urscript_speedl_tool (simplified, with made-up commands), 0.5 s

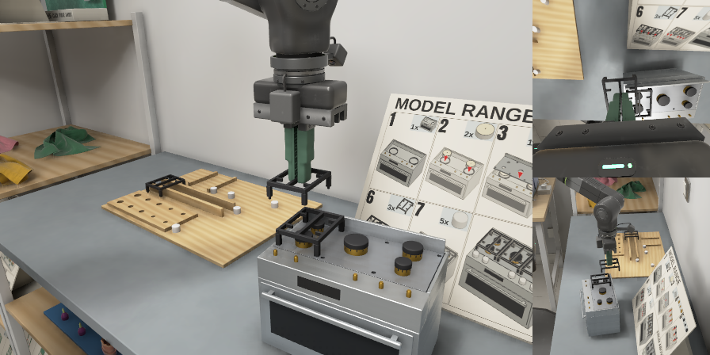R 37 197 526, -1 100 1, 83 1 -56, 3. Base. Camera 393, -1 36 93, 100 4 0

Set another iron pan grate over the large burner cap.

speedl(in_tool([-0.071, 0.174, 0.012, -0.01, 0.00, -0.01]), a=5)
rq_move(254)
set_base([0.000, 0.000, 0.000])
